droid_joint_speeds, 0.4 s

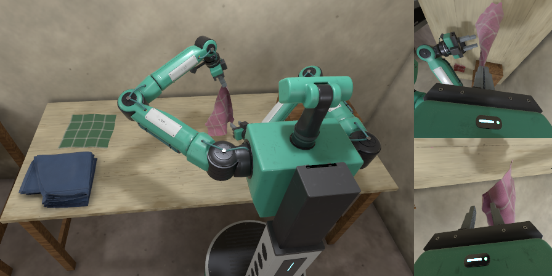R joints 94 -2 -120 124 -164 99 124, 473 98 174, 90 23 -37, -25 97 0, 34. L joints 99 51 -74 109 -65 87 -28, 523 169 391, -1 -43 -90, 100 -1 -1, 2. Torso joints 629. Base. Camera -503 401 1169, 67 -11 -74, -12 -99 3

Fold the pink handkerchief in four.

[0.03, -0.06, -0.10, -0.21, 0.00, -0.21, 0.06, 0.69, 0.00, 0.00, 0.00, 0.00, 0.00, 0.00, 0.00, 1.00, 0.003, 0.000, 0.000, 0.000]
